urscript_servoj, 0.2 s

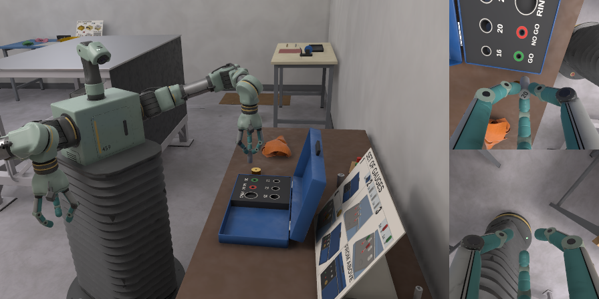R joints 121 75 -102 127 -115 123 -24, 336 -361 147, -1 0 -100, -82 -57 0, 39, tips 0 -28 146, 24 14 147, -24 14 147. L joints 115 55 -106 99 -112 112 -104, 482 329 142, 0 0 -100, -35 -94 0, 15, tips 0 16 146, 13 -7 146, -14 -8 146. Torso joints 246. Base. Camera 1297 -734 735, -61 68 -40, 76 65 -4
servoj([2.1168, 1.3069, -1.7847, 2.2252, -2.0103, 2.1535, -0.4250]) # right
rq_move(185) # right
set_thumb([0.000, -0.028, 0.146]) # right
set_index([0.024, 0.014, 0.147]) # right
set_middle([-0.024, 0.014, 0.147]) # right
servoj([1.9993, 0.9540, -1.8478, 1.7320, -1.9576, 1.9603, -1.8234]) # left
rq_move(228) # left
set_thumb([0.000, 0.016, 0.146]) # left
set_index([0.013, -0.007, 0.146]) # left
set_middle([-0.014, -0.008, 0.146]) # left
set_torso([0.246])
set_base([0.000, 0.000, 0.0000])

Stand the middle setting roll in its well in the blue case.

servoj([2.1152, 1.3051, -1.7860, 2.2221, -2.0112, 2.1526, -0.4263]) # right
rq_move(184) # right
servoj([1.9987, 0.9517, -1.8479, 1.7286, -1.9573, 1.9603, -1.8246]) # left
rq_move(254) # left
set_thumb([0.000, 0.009, 0.143]) # left
set_index([0.005, -0.002, 0.142]) # left
set_middle([-0.005, -0.001, 0.141]) # left
set_base([-0.005, 0.061, -0.1240])
